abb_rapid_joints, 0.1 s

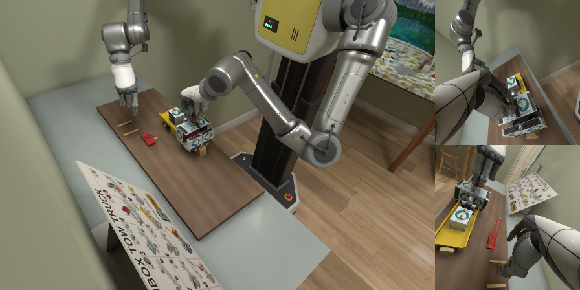R joints 66 65 -84 111 87 -33 -13, 608 -198 983, -1 0 -100, 38 93 0, 37, tips 13 14 134, 16 88 135, 6 47 80, -11 43 71. L joints 30 21 -36 126 52 -91 -10, 488 -1 1009, 1 -2 -100, -18 98 -2, 6, tips 17 -41 135, 26 -64 135, 7 -63 135, -11 -44 64. Torso joints 845. Base. Camera 879 523 1535, -49 -51 -70, -77 64 7
T_ROB_R: MoveAbsJ [66.0,65.5,-83.7,110.6,87.5,-33.1,-12.5], vmax, fine, tool0;
T_ROB_R: g_MoveTo 37.0;
T_ROB_R: Set_thumb [12.6,14.2,134.0];
T_ROB_R: Set_index [16.5,87.6,135.3];
T_ROB_R: Set_middle [6.3,47.2,80.2];
T_ROB_R: Set_ring [-10.6,43.4,70.9];
T_ROB_L: MoveAbsJ [29.6,20.6,-36.0,126.0,51.8,-90.7,-9.7], vmax, fine, tool0;
T_ROB_L: g_MoveTo 6.4;
T_ROB_L: Set_thumb [16.9,-40.8,134.8];
T_ROB_L: Set_index [25.9,-63.7,135.3];
T_ROB_L: Set_middle [7.1,-63.2,135.2];
T_ROB_L: Set_ring [-10.6,-44.5,64.0];
Set_torso [845.2];
Set_base [0.0,0.0,0.0];

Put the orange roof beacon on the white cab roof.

T_ROB_R: Set_thumb [13.0,14.2,134.1];
T_ROB_R: Set_index [16.5,88.3,135.3];
T_ROB_R: Set_middle [6.3,47.2,80.3];
T_ROB_R: Set_ring [-10.6,43.8,70.5];
T_ROB_L: MoveAbsJ [29.4,20.7,-36.1,125.8,51.6,-90.4,-9.9], vmax, fine, tool0;
T_ROB_L: g_MoveTo 0.0;
T_ROB_L: Set_thumb [17.4,-47.0,132.7];
T_ROB_L: Set_index [25.4,-60.9,134.5];
T_ROB_L: Set_middle [6.9,-60.0,133.8];
T_ROB_L: Set_ring [-10.6,-44.5,63.9];
